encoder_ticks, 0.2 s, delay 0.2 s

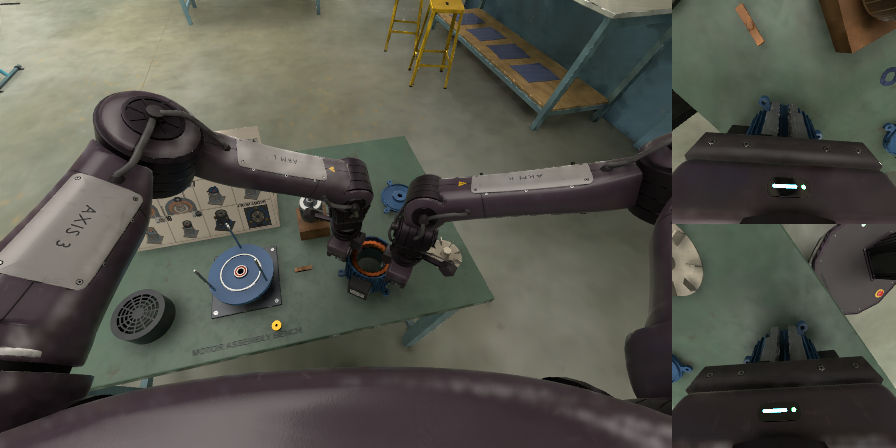R joints 90 39 -120 110 -62 -10 97, 397 -164 848, -1 -1 -100, -88 47 1, 12. L joints 93 -2 -123 79 -58 8 57, 465 -37 851, 1 1 -100, 90 -44 0, 12. Torso joints 779. Base. Camera 135 -5 1478, 56 -2 -83, -3 -100 0
3073,2492,686,3303,1338,1937,3152,12,3107,2020,647,2945,1388,2142,2697,12,779,0,0,2048

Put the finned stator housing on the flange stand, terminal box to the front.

3149,2414,753,3344,1259,2017,3211,12,3201,2125,702,3121,1345,2149,2787,12,780,0,0,2047
